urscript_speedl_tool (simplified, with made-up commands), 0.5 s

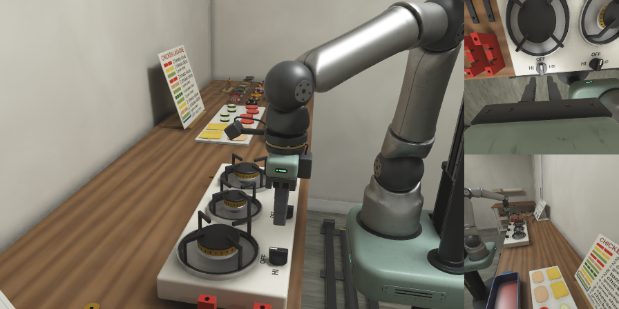R 88 358 607, 0 100 0, 20 0 98, 23. Base. Camera 518, 0 38 93, 100 -1 0

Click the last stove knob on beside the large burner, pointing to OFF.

speedl(in_tool([0.000, -0.001, -0.113, 0.00, 0.01, 0.00]), a=5)
rq_move(12)
set_base([0.000, 0.000, 0.000])
